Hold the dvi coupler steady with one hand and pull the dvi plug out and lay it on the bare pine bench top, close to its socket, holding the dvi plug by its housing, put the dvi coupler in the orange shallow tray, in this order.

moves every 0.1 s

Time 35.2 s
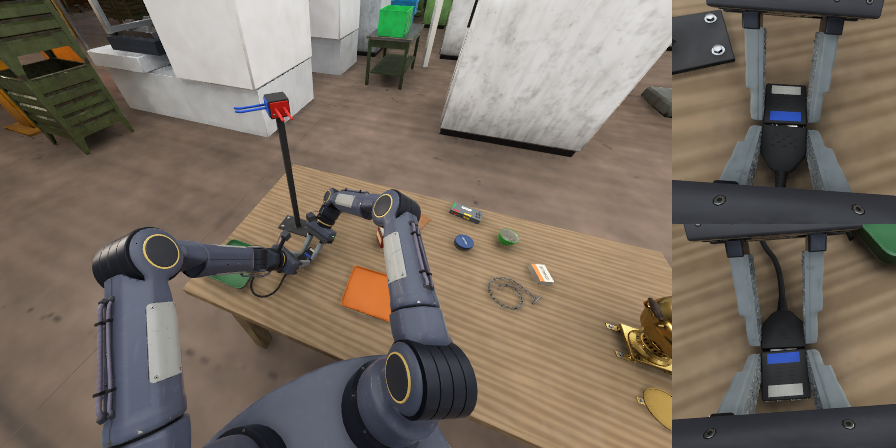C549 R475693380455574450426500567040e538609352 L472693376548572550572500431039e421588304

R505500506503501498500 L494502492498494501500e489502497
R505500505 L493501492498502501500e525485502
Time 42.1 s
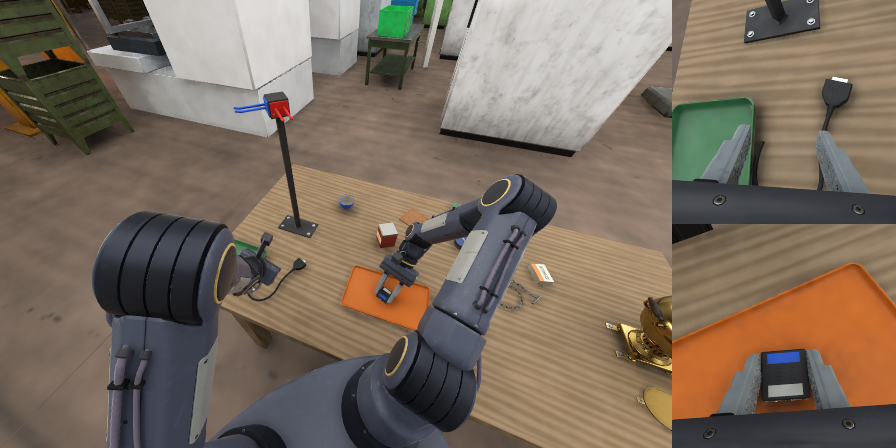C549 R540692338455574451426500567040e584582329 L449666356501576565585533460058e463554280

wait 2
R499499499500500500519
hold
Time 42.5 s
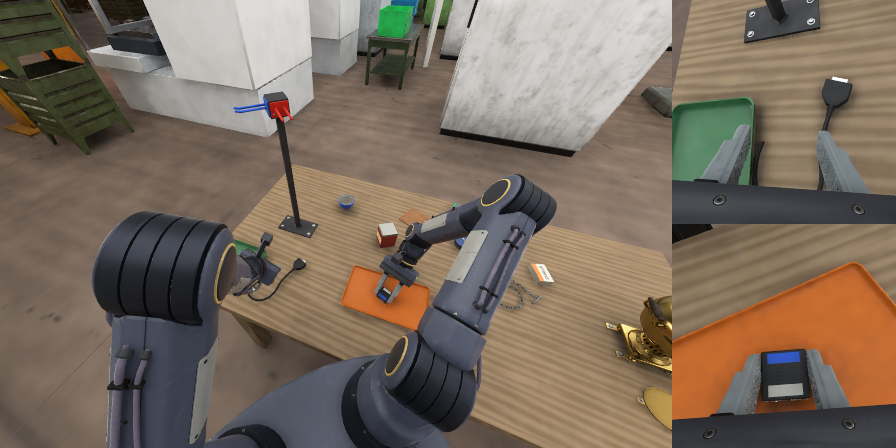C549 R540692338455574451426500567040e584582329 L449666356501576565585533460058e463554280

hold
R500499499
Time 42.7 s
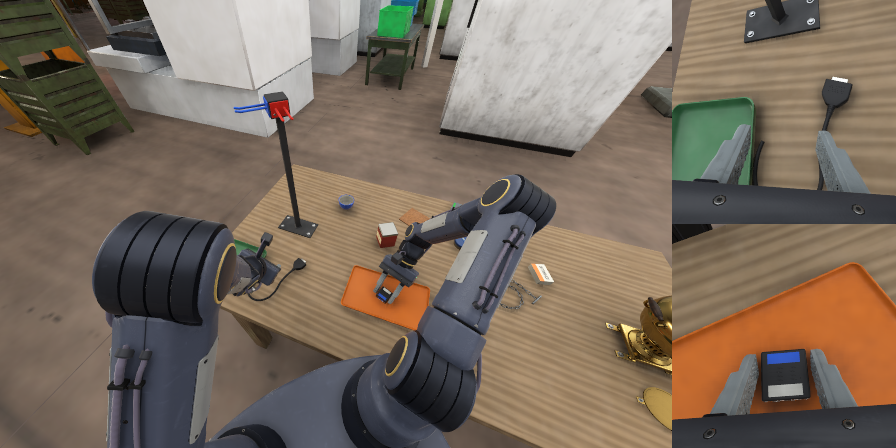C549 R539692338455574451426500567047e584582329 L449666356501576565585533460058e463554280

hold
hold
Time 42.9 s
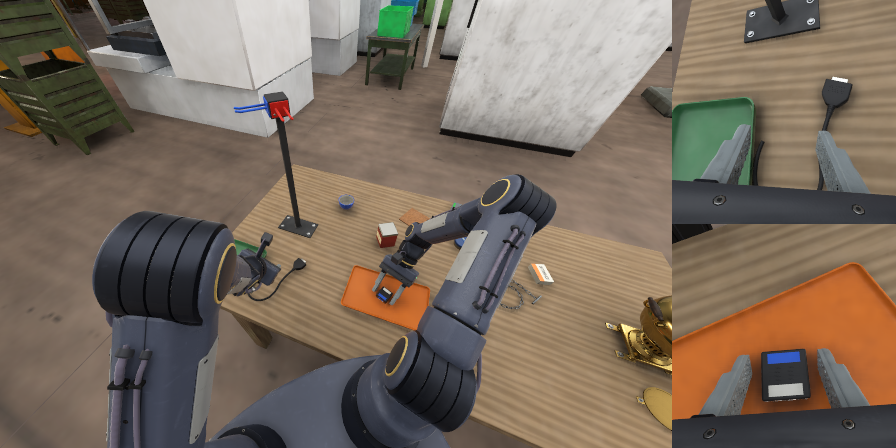C549 R540692338455574450426500567059e584582329 L449666356501576565585533460058e463554280

R501494500e503499497
R502485502
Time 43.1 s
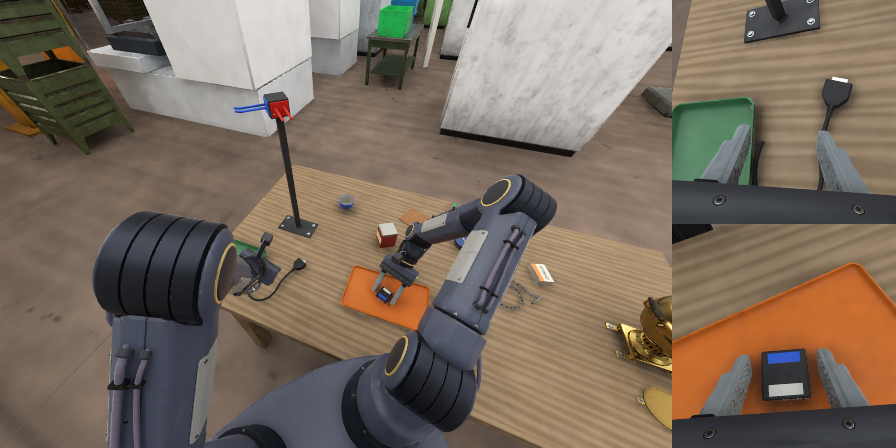C549 R540691338455574450426500567059e584581329 L449666356501576565585533460058e463554280

R505475504
R507466507
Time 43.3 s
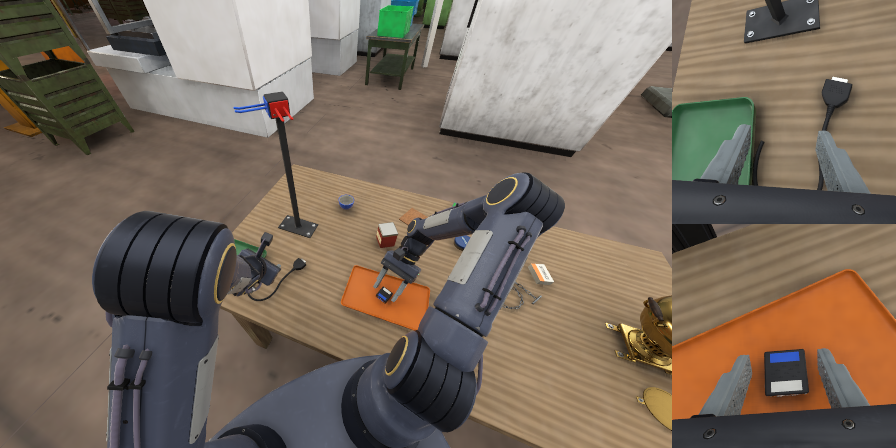C549 R541686339455575451426500567059e584578327 L449666356501576565585533460058e463554280

R509461510
R511460512
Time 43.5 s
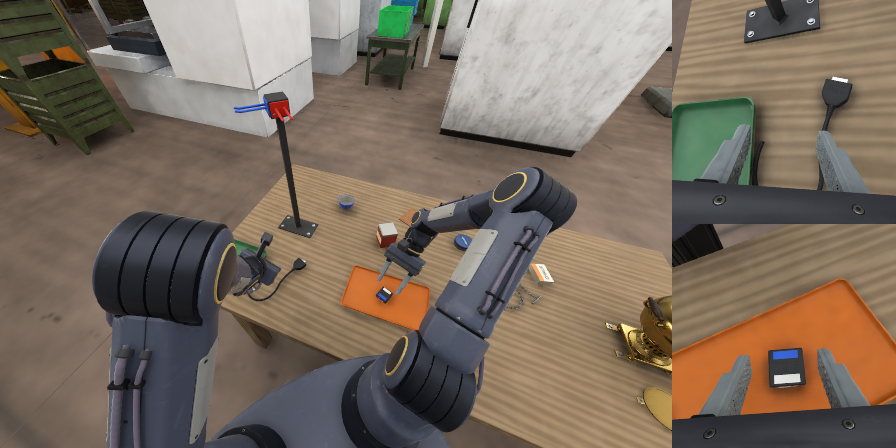C549 R543678341455575451426500567059e583573323 L449666356501576565585533460058e463554280

R512463513
R511467513
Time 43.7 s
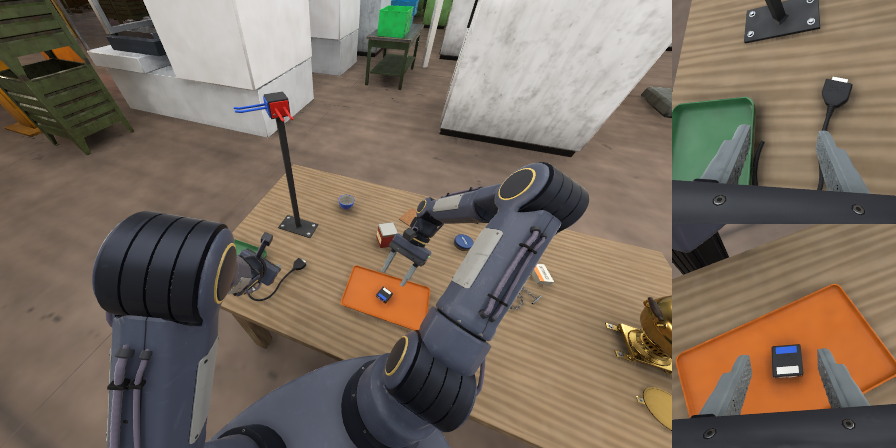C549 R546670344455575451426500567059e582569321 L449666356501576565585533460058e463554280

R510473511
R509477509
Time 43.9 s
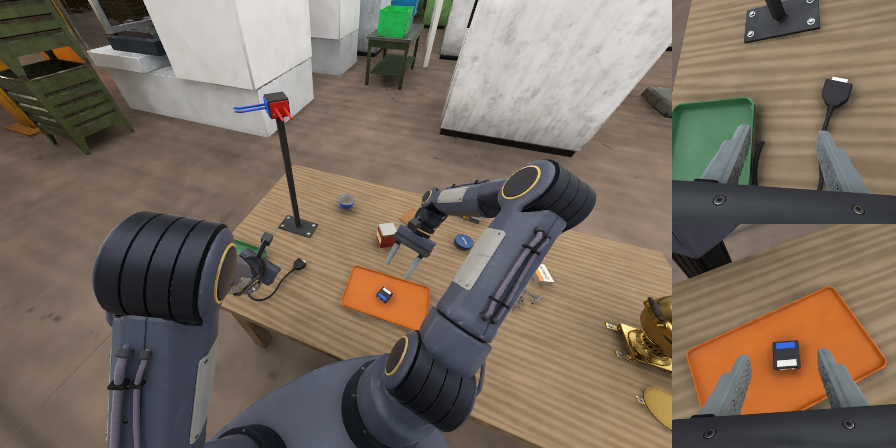C549 R548664347455575451426500567059e582567319 L449666356501576565585533460058e463554280

R506484506
R503492503
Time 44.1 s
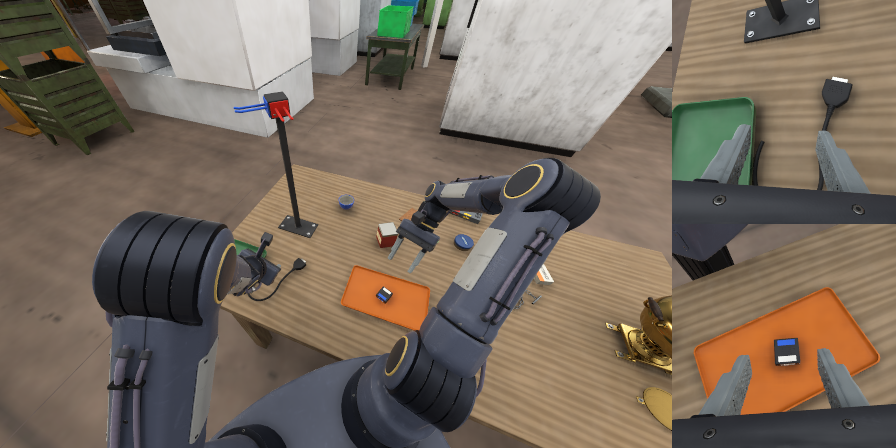C549 R550661349455575451426500567059e581566318 L449666356501576565585533460058e463554280

hold
hold
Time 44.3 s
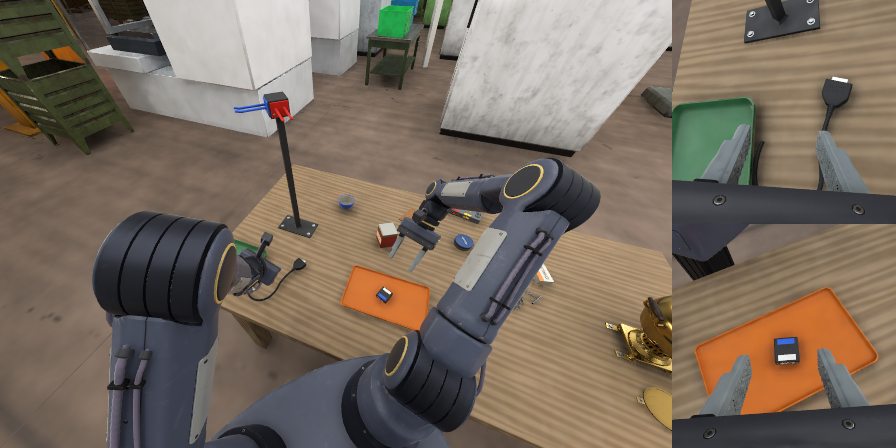C549 R550660349455574451426500567059e581566318 L449666356501576565585533460058e463554280

hold
hold
